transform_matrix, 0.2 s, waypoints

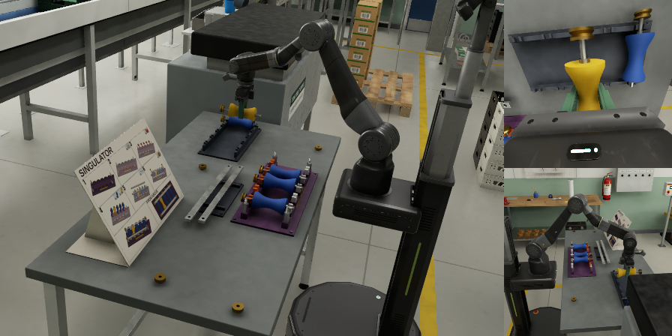R 632 -234 128, 0 0 -100, 0 -100 0, 34. Base. Camera 82 1790 916, 21 -87 -44, -96 -28 9
matrix: 1.000 0.003 0.001 0.632 0.003 -1.000 -0.001 -0.234 0.001 0.001 -1.000 0.128; gripper: 0.034
base: 0.000 0.000 0.000

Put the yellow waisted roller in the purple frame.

matrix: 1.000 0.004 -0.002 0.604 0.004 -1.000 0.002 -0.189 -0.002 -0.002 -1.000 0.129; gripper: 0.000
